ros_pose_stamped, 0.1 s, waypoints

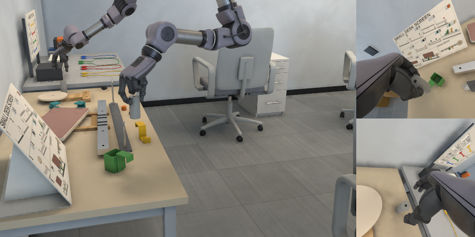R 297 -715 893, 0 0 -100, 37 -93 0, 74, tips 15 2 124, 24 91 126, 5 92 125, -11 40 66, -27 37 59. L 379 329 991, 0 0 -100, -100 0 0, 26, tips 14 -23 125, 22 -64 125, 5 -63 125, -12 -43 56, -28 -40 51. Base. Camera 883 1362 1336, -51 -79 -34, -84 55 -1
right_pose: {position: {x: 0.2974, y: -0.7149, z: 0.8928}, orientation: {x: -0.982, y: -0.190, z: 0.001, w: 0.001}}
right_gripper: {position: 0.0740}
right_thumb: {thumb_x: 0.0153, thumb_y: 0.0023, thumb_z: 0.1242}
right_index: {index_x: 0.0245, index_y: 0.0908, index_z: 0.1256}
right_middle: {middle_x: 0.0050, middle_y: 0.0918, middle_z: 0.1253}
right_ring: {ring_x: -0.0113, ring_y: 0.0396, ring_z: 0.0660}
right_little: {little_x: -0.0270, little_y: 0.0372, little_z: 0.0593}
left_pose: {position: {x: 0.3791, y: 0.3294, z: 0.9911}, orientation: {x: 0.706, y: -0.708, z: 0.001, w: 0.001}}
left_gripper: {position: 0.0257}
left_thumb: {thumb_x: 0.0141, thumb_y: -0.0226, thumb_z: 0.1246}
left_index: {index_x: 0.0219, index_y: -0.0636, index_z: 0.1252}
left_middle: {middle_x: 0.0050, middle_y: -0.0630, middle_z: 0.1250}
left_ring: {ring_x: -0.0118, ring_y: -0.0434, ring_z: 0.0557}
left_little: {little_x: -0.0278, little_y: -0.0403, little_z: 0.0509}
base: {forward: 0.0000, left: 0.0000, turn_left: 0.000}

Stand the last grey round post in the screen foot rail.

right_pose: {position: {x: 0.2939, y: -0.7265, z: 0.8414}, orientation: {x: -0.974, y: -0.228, z: 0.001, w: 0.000}}
right_gripper: {position: 0.0576}
right_thumb: {thumb_x: 0.0152, thumb_y: 0.0115, thumb_z: 0.1243}
right_index: {index_x: 0.0242, index_y: 0.0836, index_z: 0.1257}
right_middle: {middle_x: 0.0050, middle_y: 0.0834, middle_z: 0.1253}
right_ring: {ring_x: -0.0112, ring_y: 0.0397, ring_z: 0.0659}
right_little: {little_x: -0.0269, little_y: 0.0373, little_z: 0.0593}
left_pose: {position: {x: 0.3796, y: 0.3295, z: 0.9918}, orientation: {x: 0.705, y: -0.709, z: 0.001, w: 0.002}}
left_gripper: {position: 0.0108}
left_thumb: {thumb_x: 0.0172, thumb_y: -0.0439, thumb_z: 0.1189}
left_index: {index_x: 0.0210, index_y: -0.0502, index_z: 0.1206}
left_middle: {middle_x: 0.0050, middle_y: -0.0550, middle_z: 0.1219}
left_ring: {ring_x: -0.0116, ring_y: -0.0426, ring_z: 0.0561}
left_little: {little_x: -0.0273, little_y: -0.0392, little_z: 0.0521}
base: {forward: -0.0003, left: 0.0002, turn_left: 0.000}
